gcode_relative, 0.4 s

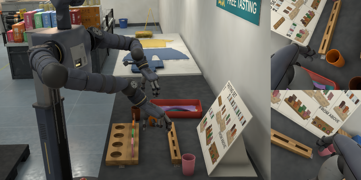R 593 -183 148, 0 0 -100, 97 23 0, 80, tips 15 -1 125, 24 94 126, 7 94 125, -10 40 66, -22 39 60. L 423 186 160, -1 0 -100, -91 42 0, 79, tips 15 0 125, 24 -94 125, 6 -94 125, -10 -40 67, -22 -39 60. Base. Camera 1020 -1343 785, -38 86 -35, 92 39 -4

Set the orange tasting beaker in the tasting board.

T1 G91 G1 X36.8 Y-12.1 Z-0.8 A0.0 B0.3 C-1.9 S79.8
T2 G91 G1 X11.7 Y-17.3 Z-7.6 A0.2 B0.0 C9.6 S78.8
